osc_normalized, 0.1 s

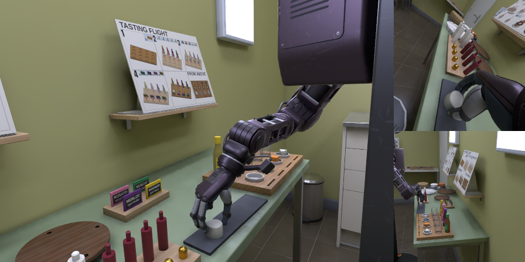R 204 164 884, 0 0 -100, 7 100 0, 36, tips 13 15 105, 20 64 106, 5 63 105, -9 34 56, -18 33 50. Base. Camera -220 428 1178, 86 -47 -18, -48 -87 -4

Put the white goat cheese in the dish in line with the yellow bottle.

[0.000, 0.000, 0.000, 0.000, 0.000, 0.000, 0.31, 0.000, 0.007, 0.000, 0.000, -0.013, 0.000, 0.000, -0.012, 0.000, 0.000, 0.000, 0.000, 0.000, 0.000, 0.000, 0.000, 0.000, 0.000]
